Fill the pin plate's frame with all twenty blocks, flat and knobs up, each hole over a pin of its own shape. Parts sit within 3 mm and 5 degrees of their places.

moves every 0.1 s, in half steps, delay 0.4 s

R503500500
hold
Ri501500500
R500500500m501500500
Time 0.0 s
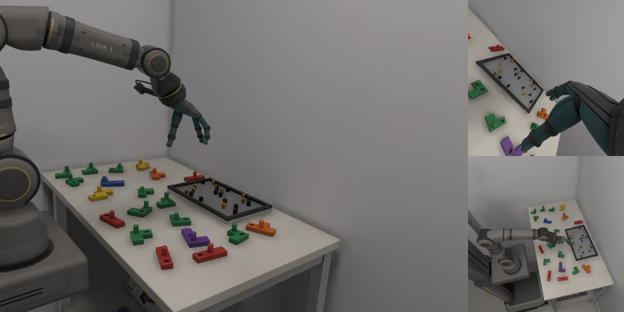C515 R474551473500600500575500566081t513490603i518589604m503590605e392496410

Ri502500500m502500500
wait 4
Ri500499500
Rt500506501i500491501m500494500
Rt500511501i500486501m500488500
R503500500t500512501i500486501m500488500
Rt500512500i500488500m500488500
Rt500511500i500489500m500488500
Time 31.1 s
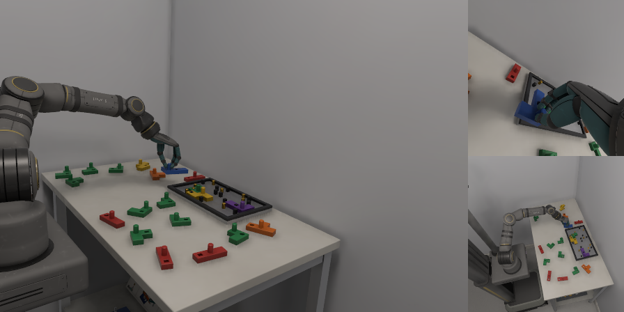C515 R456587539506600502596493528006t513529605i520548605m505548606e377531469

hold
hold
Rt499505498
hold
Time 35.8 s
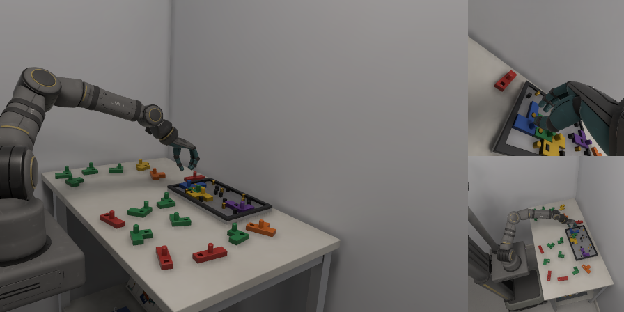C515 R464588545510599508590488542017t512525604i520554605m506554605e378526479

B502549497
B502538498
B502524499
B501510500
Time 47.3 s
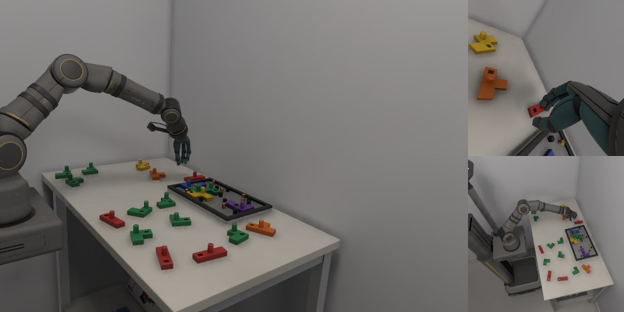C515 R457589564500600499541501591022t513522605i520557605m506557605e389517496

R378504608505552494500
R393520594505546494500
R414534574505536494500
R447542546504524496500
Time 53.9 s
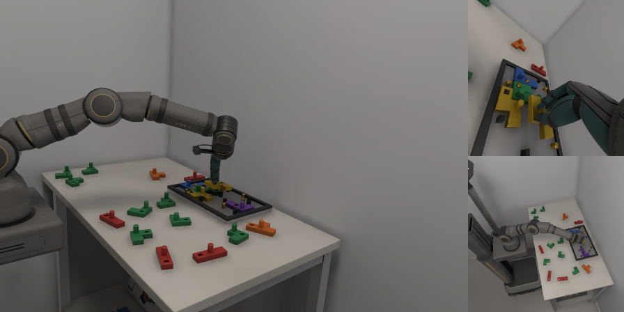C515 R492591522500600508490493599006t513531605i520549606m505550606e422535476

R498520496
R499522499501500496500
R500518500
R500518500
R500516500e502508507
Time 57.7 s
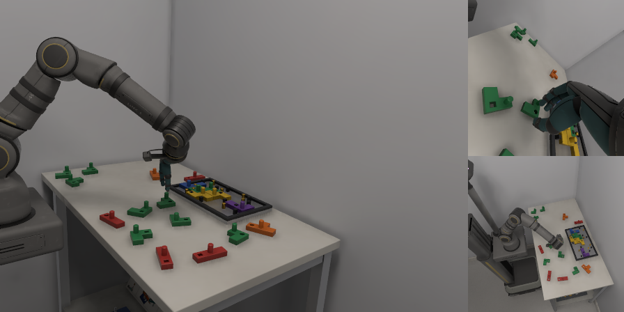C515 R456589494500600509466492594023t513522604i520557605m505557605e401507467

R426538444499484504500
R457540467
R479532484499494501500
hold
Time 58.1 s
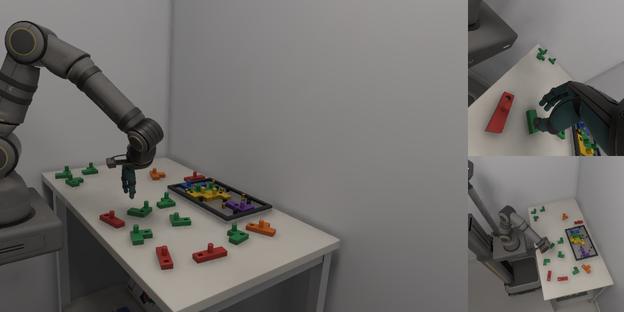C515 R435591478498600508453492588023t513522604i520557605m505557605e390500460

hold
R500502500499500501500
hold
hold
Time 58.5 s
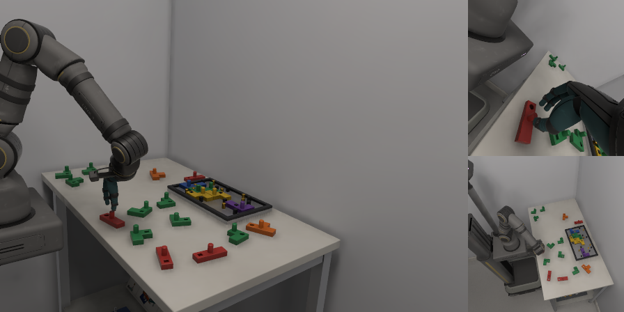C515 R427597472496600508448492585023t513522604i520557605m505557605e388500458

hold
hold
hold
R503500500
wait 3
R503514500t500504500i500495500m500495500
R503528500
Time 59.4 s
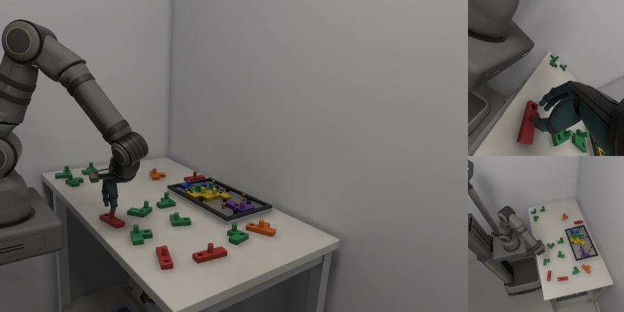C515 R427597472496600507447492585023t513522604i520557605m505557605e389500458

R503532500i500495500m500495500
R501526501t500503500i500495500m500495500
Rt500503500i500495500m500495500
R500506500i500495500m500495500
R500502500t500503501i500494500m500495500
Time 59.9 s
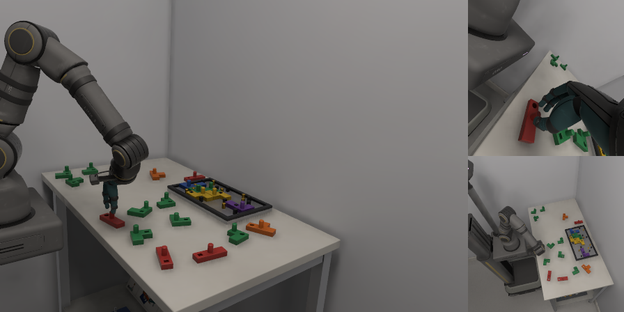C515 R427599472496600507448492585017t513524604i520554605m505554605e391501459

Rt500499500i500497500m500499500
Rt500503499i499498499m500499499
Rt501506497m500498498
Rt501507498i499498499m500497499
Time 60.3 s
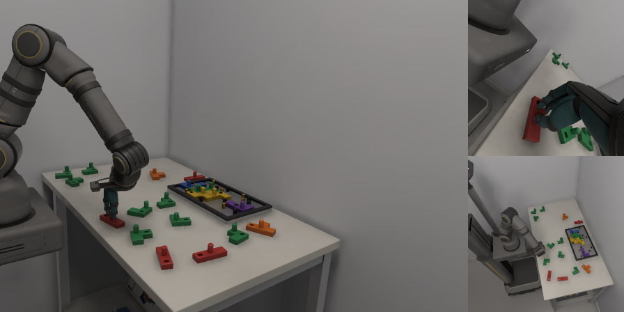C515 R427603472496600507448492585009t513527604i520548606m505549605e393502460

Rt500505499
R501480501
R503448500
R506422503500504500500
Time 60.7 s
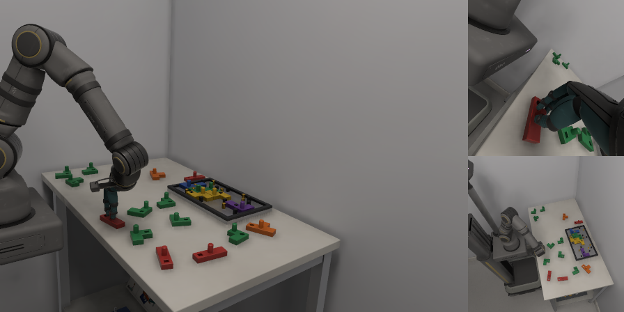C515 R427603472496600507448492585007t513527604i520547605m505547605e393502460

R509416508500508500500
R527432527500526500500t500505499
R554454554500552500500t500506499i499497499
R580472578500578500500
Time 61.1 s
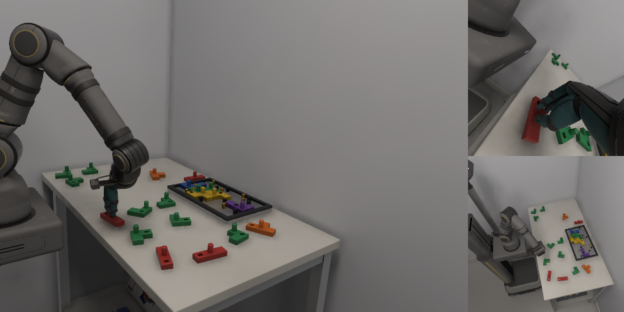C515 R427600472496600507448492585007t513528604i520547606m505547605e391501459

R592486592501594501500
R594494596501602501500t500506498
R588498596501606499500
R582500594501608499500
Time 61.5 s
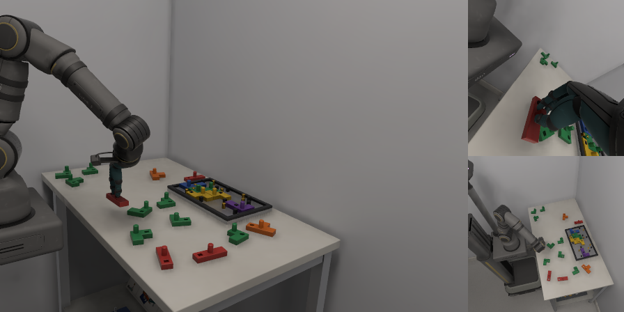C515 R431588476497600507460493591007t513528604i520547606m505547605e383498456

R577500588501608499500m500497498
R565500578501600499500
R550500564500586497500
R538500551500574497500e496502534
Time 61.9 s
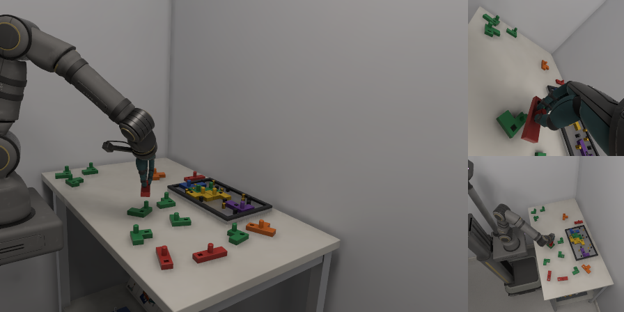C515 R449586495501600507523493597006t513528604i520547606m505547606e380497458

R532500545500566497500e494506551
R529500542500562497500
R528500541500560497500
R526498540500560497500
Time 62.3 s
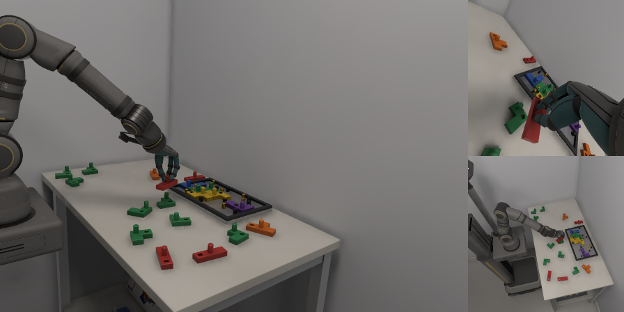C515 R458586506504600505568493573006t513528604i520547606m506547605e380497461

R526496543500570497500
R528492550498586496500e429602673
R524492554498598496500e436638672
R520492556498604496500
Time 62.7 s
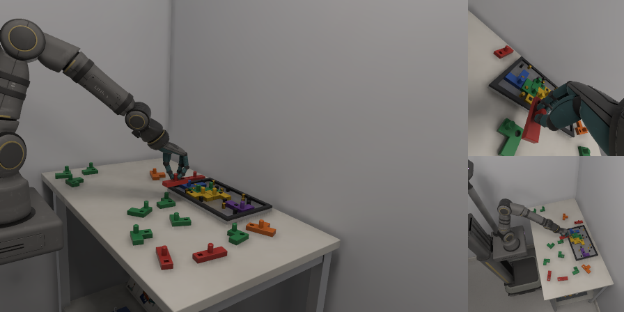C515 R463587513505600504590494543006t513528604i520547606m506547605e378499472

R511498550497606497500
R504502547499606499500
R496506540499606499500
R490508534500604500500
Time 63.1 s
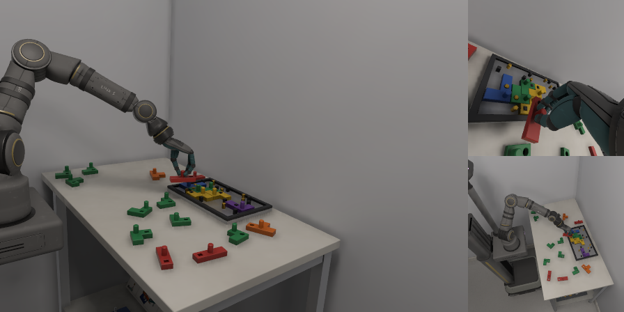C515 R467586521506600501600494498006t513528604i520547606m506547605e368513498

R486514525500594500500
R485520516499580501500
R489524509499554501500
R493522505501532501500
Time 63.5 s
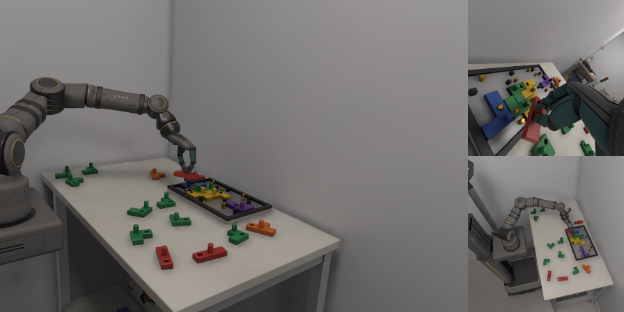C515 R468586531506600495575492434006t513528604i520547606m506547605e375540515

R497514500
hold
R501502499
hold
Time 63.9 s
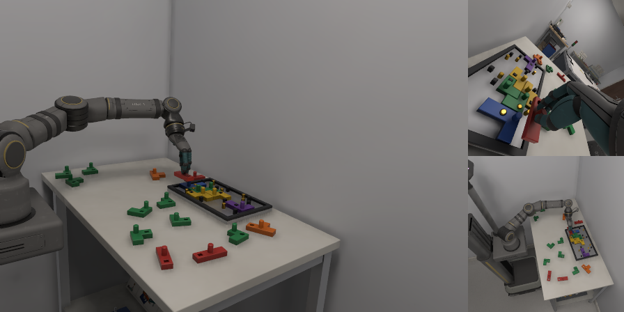C515 R466589534504600492542492409006t513528604i520547606m506547605e387547514

hold
hold
hold
hold
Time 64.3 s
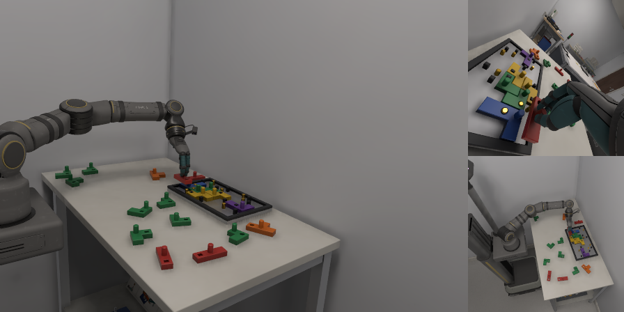C515 R465591534503600493536492407006t513528604i520547606m506547605e389548514

R500498497
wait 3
R500508497503492500500
R498518496504486498500
R498522496504486498500
R500522497
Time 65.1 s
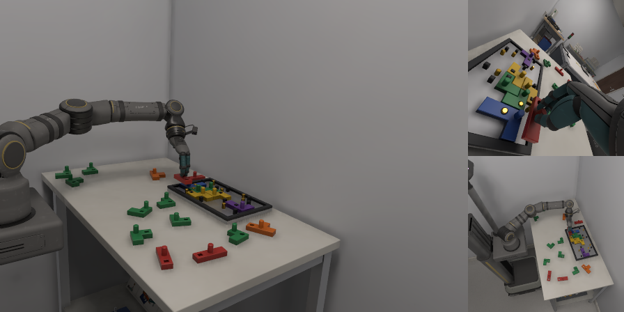C515 R465591534503600493536493407006t513528604i520547606m506547605e389548514

R500518497
R501516499
R501516499
R503518497
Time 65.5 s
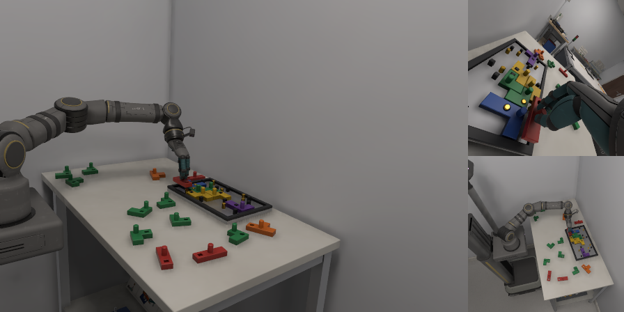C515 R465594533504600495542494409006t513528604i520547606m506547605e384547515

R503520497
R501518499
R501512499
Rt499507498i500497499m500498500
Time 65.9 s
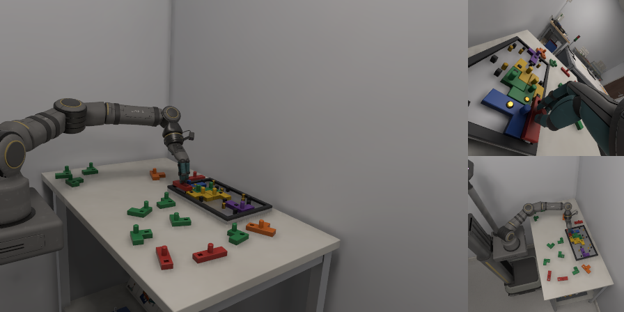C515 R465597533504600496543494410006t513528604i520547606m506547605e383548515

hold
hold
Rt500503499i500499499m500499499
R500498497t501500500i499500500m500500499
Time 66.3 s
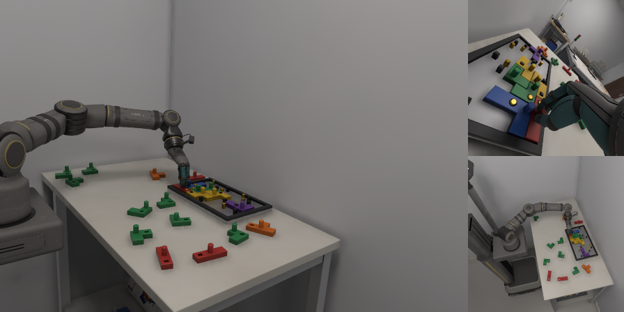C515 R465600533504600496543494410006t513528604i520547606m506547605e384549516

R500496497t500499500i499501500m500501500
Rt500498500i500502500m500502500
Rt500498500i500502500m500503500
Rt500497500i500503500m500503500
Rt500497500i500504500m500504500
Rt500499500i500505500m500504500
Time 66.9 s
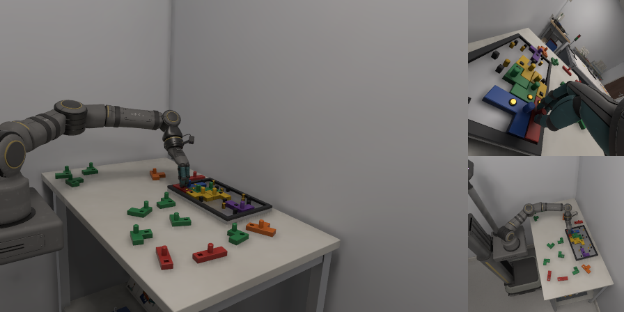C515 R465600533504600496543494410008t513527604i520548606m506548605e383549516

R501486499t500497500i500506500m500506500
R501460499t500498500i500505500
R495446487500504500500
R484448467499512501500e482476499
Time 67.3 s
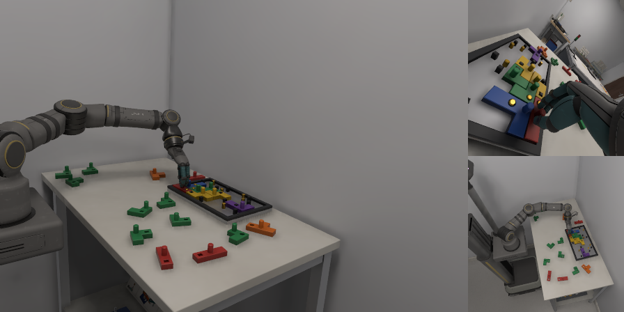C515 R465599533504600496543494410015t513524604i520551606m506551605e383549516

R467464432499526501500e459478503
R445480396499540501500
R433494369497552500500
R423502355496556502500
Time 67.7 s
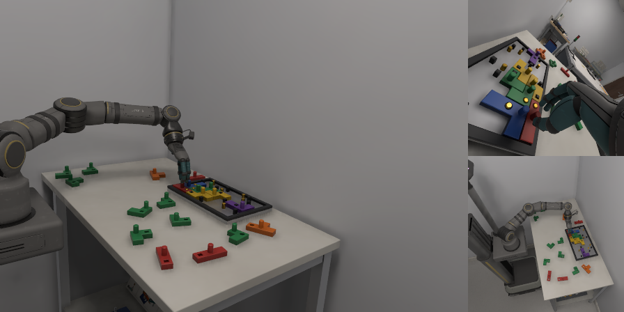C515 R465593532504600496542494409023t513522604i520557605m506557605e382546515

R428512362496554502500
R438526381497546503500e468500503
R455534413497534503500
R475536447497520503500
